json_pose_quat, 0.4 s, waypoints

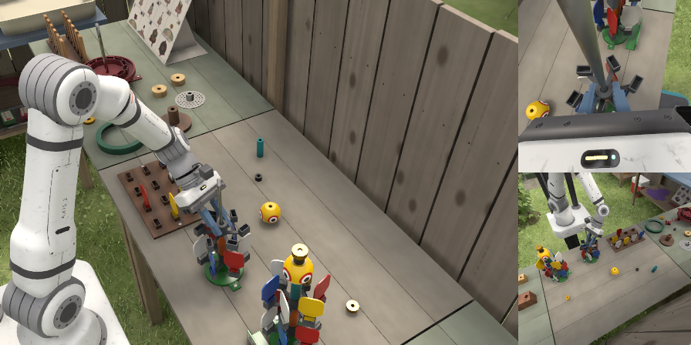R 460 51 1020, 20 -61 -76, -95 -31 0, 24. Base. Camera 98 -665 1939, 40 61 -68, 84 -54 1
{"arm": {"position": [0.460, 0.051, 1.020], "rotation": [0.200, 0.760, -0.551, 0.280], "gripper": 0.024}, "base": [0.000, 0.000, 0.000]}

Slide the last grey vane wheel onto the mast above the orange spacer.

{"arm": {"position": [0.460, 0.051, 1.017], "rotation": [0.200, 0.761, -0.551, 0.280], "gripper": 0.000}}
